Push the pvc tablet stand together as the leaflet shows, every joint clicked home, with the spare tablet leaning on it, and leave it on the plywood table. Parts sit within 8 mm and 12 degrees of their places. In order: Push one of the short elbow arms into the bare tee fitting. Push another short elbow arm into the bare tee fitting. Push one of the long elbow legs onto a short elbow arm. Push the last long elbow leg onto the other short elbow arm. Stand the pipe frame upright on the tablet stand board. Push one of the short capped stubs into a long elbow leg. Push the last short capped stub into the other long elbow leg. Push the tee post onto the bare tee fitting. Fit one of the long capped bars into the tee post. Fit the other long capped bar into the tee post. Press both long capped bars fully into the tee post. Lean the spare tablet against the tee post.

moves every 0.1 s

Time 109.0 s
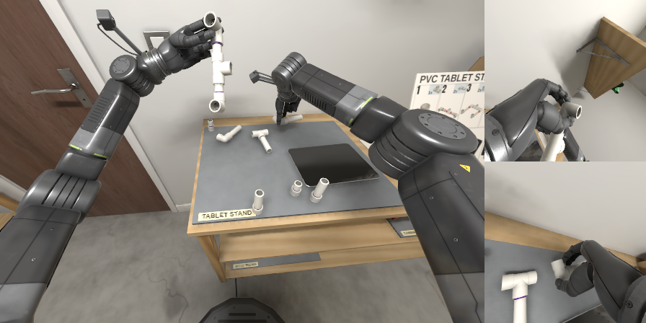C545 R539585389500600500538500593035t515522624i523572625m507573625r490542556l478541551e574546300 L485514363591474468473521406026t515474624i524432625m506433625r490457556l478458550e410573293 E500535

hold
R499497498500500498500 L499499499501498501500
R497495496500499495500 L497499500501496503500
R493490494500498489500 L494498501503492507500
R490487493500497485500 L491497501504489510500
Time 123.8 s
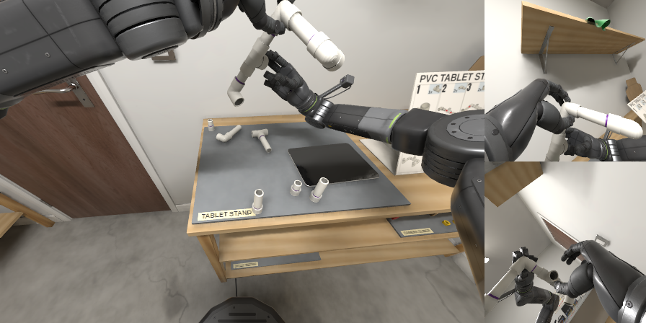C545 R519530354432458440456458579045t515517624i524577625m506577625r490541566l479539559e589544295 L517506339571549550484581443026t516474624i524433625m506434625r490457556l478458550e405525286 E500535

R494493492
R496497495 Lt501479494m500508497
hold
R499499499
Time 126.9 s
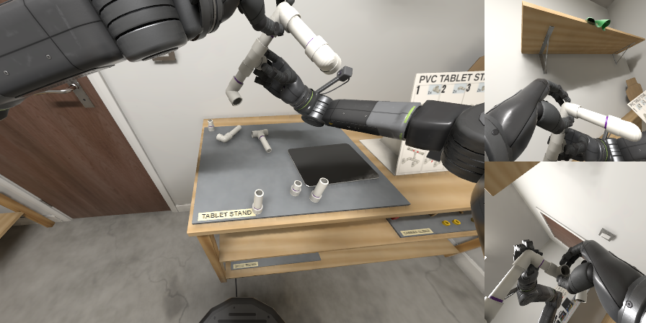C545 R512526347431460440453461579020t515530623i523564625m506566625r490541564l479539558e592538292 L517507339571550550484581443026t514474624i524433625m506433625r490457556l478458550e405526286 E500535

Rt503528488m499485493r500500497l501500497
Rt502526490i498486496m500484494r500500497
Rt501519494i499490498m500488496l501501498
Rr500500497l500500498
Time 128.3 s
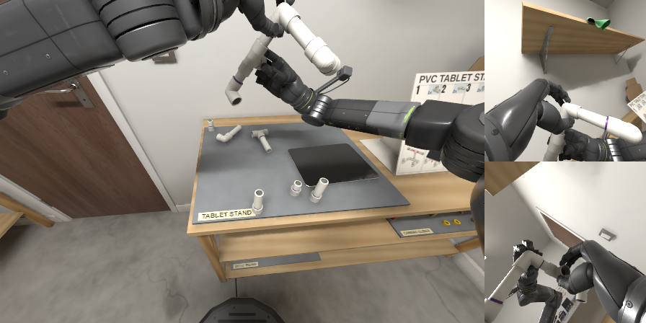C545 R511526347431460440453461579020t515529624i523563625m506565625r490542556l478541551e592538292 L517506339571549550484581443028t514476624i524433625m505433625r490457556l478458550e405526286 E500535

Lt500501500i500497500m500497500
Lt501501500i500497500m500497500
Lt501507500i500492500m500492500r500502504l501502502
Lt501514499i500487500m501487500l500502505
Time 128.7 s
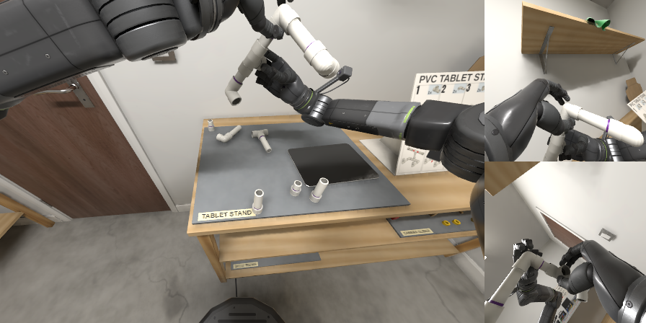C545 R511526347431460439453461579020t514529624i523563625m506565625r490542556l478541551e592538292 L517506339571550550484581443041t514482624i524426625m505426625r490458558l479460552e405525286 E500535

Lt501515499r500502507l500501504
Rt503520494i499491497m500489496r499501500l500501500 Lt501508500r500500504l500501506
Rt504523492i499490496m500488495 Lt500501500m500498500r500500503
Rt505525491i498489496m500486494 Lt500497501m500499500r500500502
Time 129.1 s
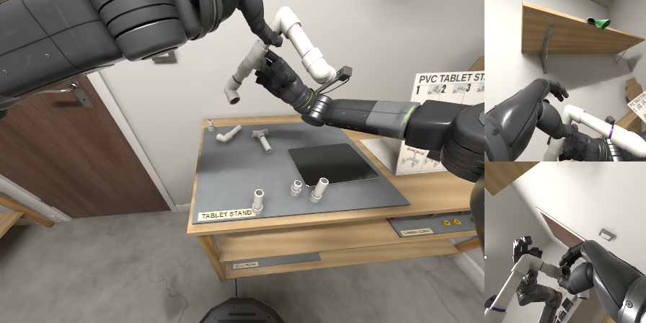C545 R511526347431460439453461579019t513529624i524562625m506565625r490543556l478542551e592538292 L517506339571550550484581443060t515492624i524417625m506417625r490459563l478461558e405525286 E500535

Lr500500502l501500502
Lr500500502
hold
Lr500501501
hold
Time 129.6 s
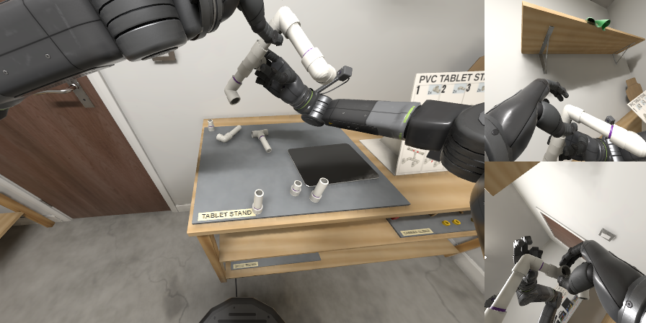C545 R511526347431460439453461579019t513529624i523562625m506565625r489543556l478542551e592538292 L517506339571550550484581443058t515490625i524417625m506417625r490459566l479461560e405525286 E500535

B500499500
Rt506524492i499491497m499487495 B501492503
B503478509
B505463514
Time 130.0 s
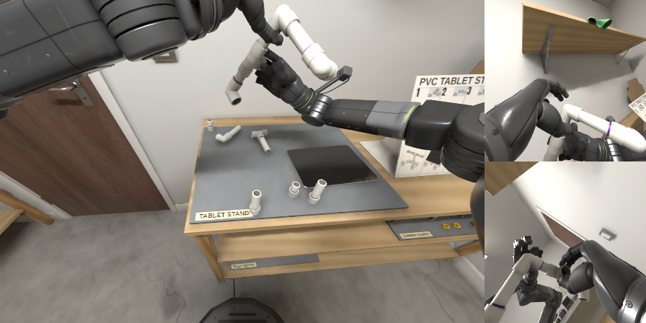C545 R512526347431460439453461579019t514530624i524562625m505565625r489543556l478542551e593538292 L518506339571549550484581443058t515490625i524417625m506417625r490460566l479461560e406526286 E500535

B507453518
B508449519
B507450519
B506456517
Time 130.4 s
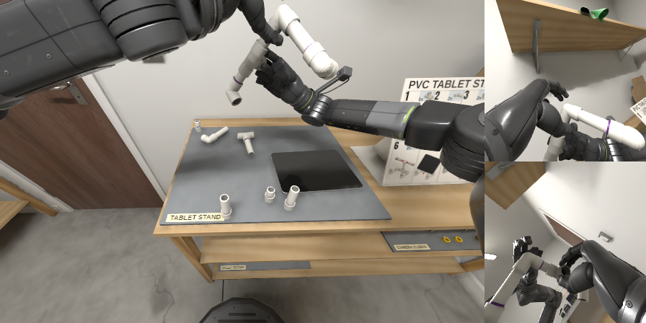C545 R511526347431459440453461579019t515530624i524562625m505565625r489543556l478542551e589538291 L517507339571550550483580443058t515490625i524417625m506417625r490460566l479461560e402525286 E500535

Rt504522492 B505468513
B503482507
hold
hold
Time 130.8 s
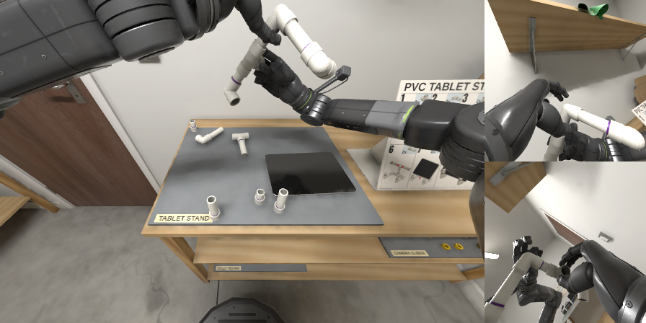C545 R511526347431460439453461579019t515530624i524562625m505565625r489543556l478542551e591538292 L516506339571550550484581443058t515490625i524417625m506417625r490460566l479461560e403526285 E500535

hold
hold
L504500499500500501500
hold
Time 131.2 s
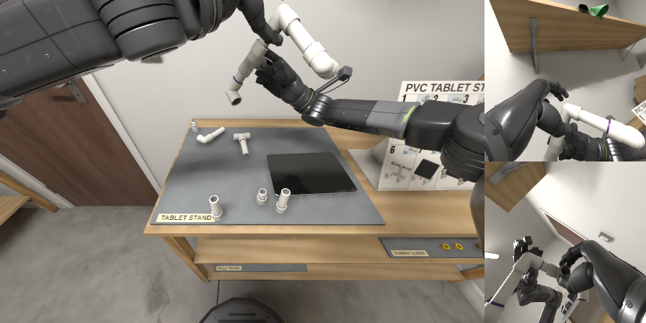C545 R512526347431460439453461579019t515530624i524562625m505565625r489543556l478542551e592538292 L517507339571550550483581443058t515490625i524417625m506417625r490460566l479461560e405525286 E500535

L500499499
hold
hold
hold
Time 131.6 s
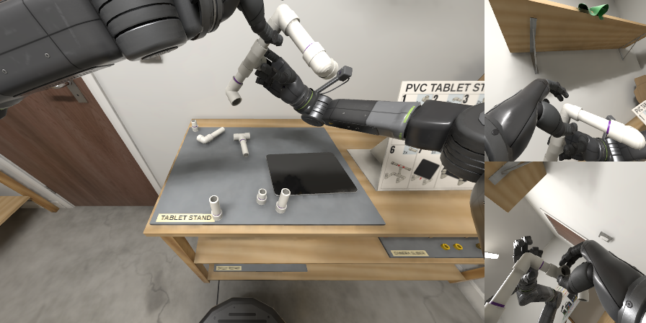C545 R512526347431460439453461579019t515530624i524562625m505565625r489543556l478542551e592538292 L517507339571550550483581443058t515490625i524417625m506417625r490460566l479461560e405525286 E500535

hold
R504497499 L499499497
R510495499 L497499495
R520490498 L494497491
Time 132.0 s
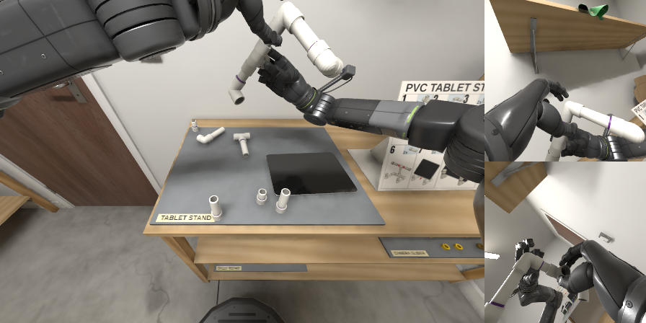C545 R514525347431460440453461579019t515530624i524562625m505565625r489543556l478542551e593538292 L517507338571550550483581443058t515490625i524417625m506417625r490460566l479461560e404525285 E500535

R527486498 L491495487
R532484498 L487492485
R531485498 L484491485
R524488499 L481492491498497501500
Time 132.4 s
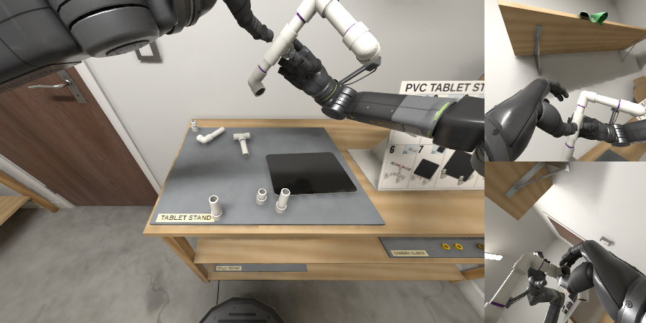C545 R526520347431460440453461579019t515530624i524562625m505565625r489543556l478542551e599536288 L511504333571550550484580443058t515490625i524417625m506417625r490460566l479461560e400525282 E500535

R515492499 L482497497495494501500t500498500i500503500m500503500
R507496499 L483504505492491502500t500496500i500505500m500505500
L485511512490488502500i500505500m500505500e501490495
R500498499 L486515517488486503500t500496500i500505500m500505500
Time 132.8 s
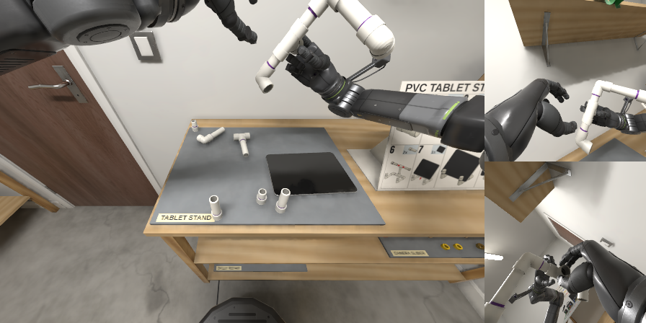C545 R529518347431460440453461579019t515530624i524562625m505565625r489543556l478542551e601535287 L505507336562557553490573432049t515486625i524422625m506422625r490460566l479461560e398522279 E500535

L487517518487485503500t500496500i500504500m500504500
L487517519487485503500t500496500m500503500
L487517519488485503500t500498500
L486517519488484503500t500491498i500505499m500505499r500500499l500500498
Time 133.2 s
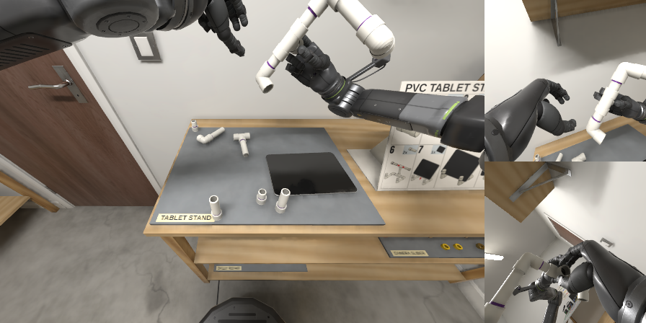C545 R529518347431460439453461579019t515530624i524562625m505565625r489543556l478542551e601535287 L499515345549569553503560420042t515482625i524425625m506426625r490460566l479461560e401518279 E500535

L486517519487484504500t500498499i500501500m500501500r500500501l500500499
L486517519487485504500i500499500m500499500r500500501l500500501e516491505
L487517519487485503500t500503501l500500501e517491505
L486520520487484503500
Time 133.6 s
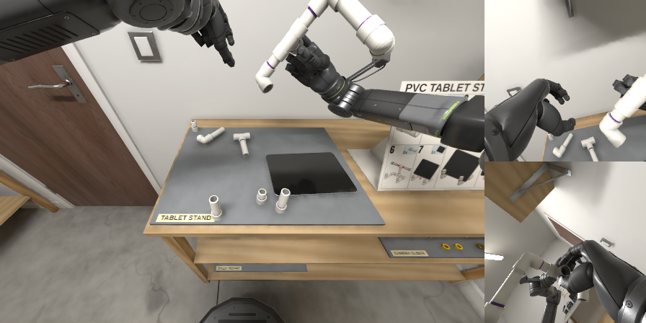C545 R529518347431460439453461579019t515530624i524562625m505565625r489543556l478542551e601535287 L493523353535580548519545412040t515481624i524426625m506426625r490460567l479461560e407515281 E500535

L486524520488484503500
L487531520488485503500
L487538520488485503500
L486542520487485503500e518509514
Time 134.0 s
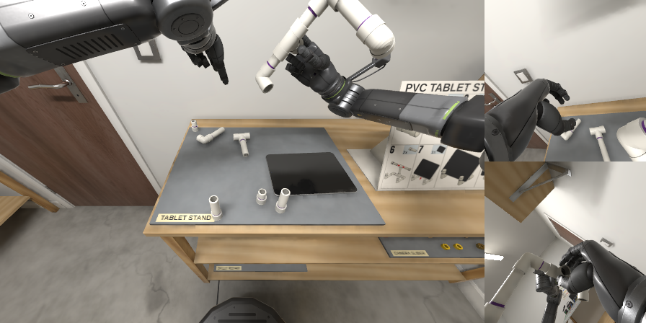C545 R529518347431460439453461579019t515530624i524562625m505565625r489543556l478542551e601535287 L487536361522589540536530412040t515481625i524426625m506425625r490460567l479461560e414516286 E500535

L485545520487485503500e519510514
L486545520488485503500e521512515
L486546520487484503500e522516516
L486545521488485503500e525517517
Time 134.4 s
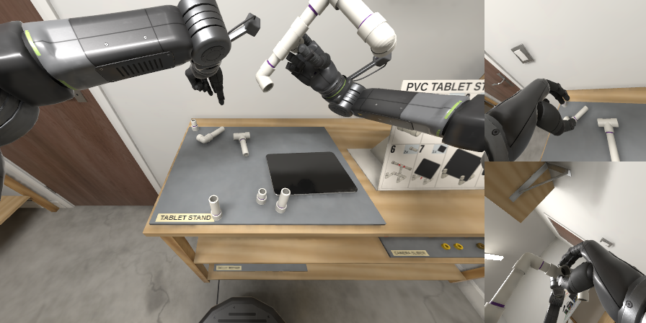C545 R529518347431460440453461579019t515530624i524562625m505565625r489543556l478542551e601535286 L482552368513595528551518416040t515481625i524426625m506425625r490460567l479461560e421520291 E500535

L485546521487485503500
L485546521488485503500
L485546521488485503500
L486543519489486503500
